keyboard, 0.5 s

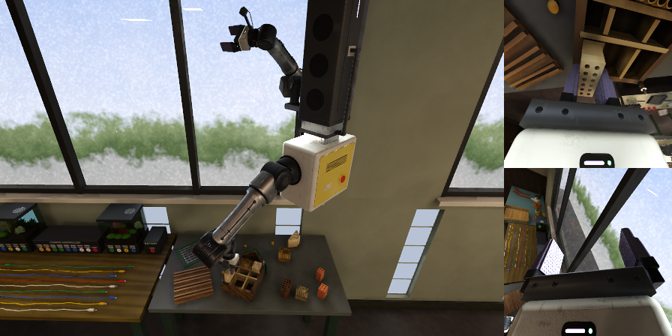R -101 -22 1198, -92 1 38, 30 -59 75, 94. L -123 1067 945, 0 100 0, 94 0 -35, 28. Base. Camera 1189, 0 44 90, 100 0 0

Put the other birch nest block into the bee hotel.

L> f40 x28
